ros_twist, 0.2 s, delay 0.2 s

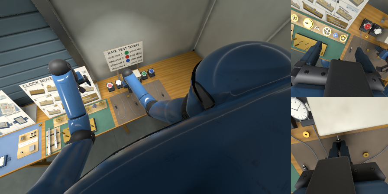R 604 -254 54, 16 -4 -99, -21 -98 0, 11. L 624 47 303, 28 0 -96, 0 -100 0, 94. Camera 84 -39 862, 39 -29 -87, -60 -80 0

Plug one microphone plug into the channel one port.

right_twist: {linear: {x: 0.000, y: 0.000, z: 0.000}, angular: {x: 0.00, y: 0.00, z: 0.00}}
right_gripper: {position: 0.000}
left_twist: {linear: {x: 0.000, y: 0.000, z: 0.000}, angular: {x: 0.00, y: 0.00, z: 0.00}}
left_gripper: {position: 0.094}
